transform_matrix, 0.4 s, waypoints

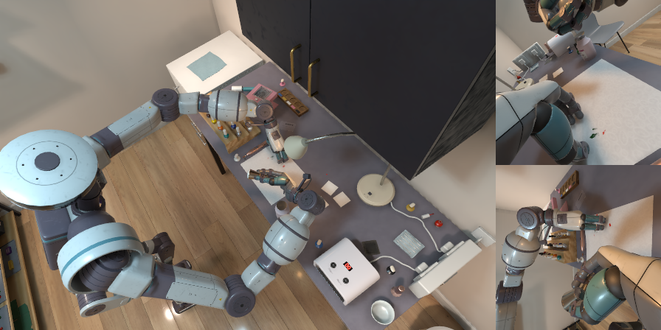R 680 -130 205, -66 74 12, 47 53 -70, 23, tips 21 36 153, 33 79 155, 9 79 155. L 856 10 20, 0 0 -100, 8 100 0, 44, tips 21 -26 153, 34 -91 154, 9 -90 154. Base. Camera 443 -719 1339, 17 50 -85, 82 -55 -16
right matrix: 0.581 0.470 -0.664 0.680 0.411 0.534 0.739 -0.130 0.702 -0.702 0.117 0.205; gripper: 0.023; thumb: 0.021 0.036 0.153; index: 0.033 0.079 0.155; middle: 0.009 0.079 0.155
left matrix: -0.997 0.082 -0.001 0.856 0.082 0.997 -0.002 0.010 0.001 -0.002 -1.000 0.020; gripper: 0.044; thumb: 0.021 -0.026 0.153; index: 0.034 -0.091 0.154; middle: 0.009 -0.090 0.154
base: 0.000 0.000 0.000

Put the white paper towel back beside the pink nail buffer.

right matrix: 0.583 0.469 -0.664 0.680 0.412 0.534 0.739 -0.130 0.701 -0.704 0.118 0.204; gripper: 0.008; thumb: 0.022 0.043 0.152; index: 0.032 0.075 0.154; middle: 0.009 0.075 0.154
left matrix: -0.998 0.065 0.009 0.853 0.064 0.997 -0.031 0.012 -0.011 -0.030 -0.999 0.046; gripper: 0.032; thumb: 0.022 -0.034 0.152; index: 0.033 -0.087 0.154; middle: 0.009 -0.086 0.153
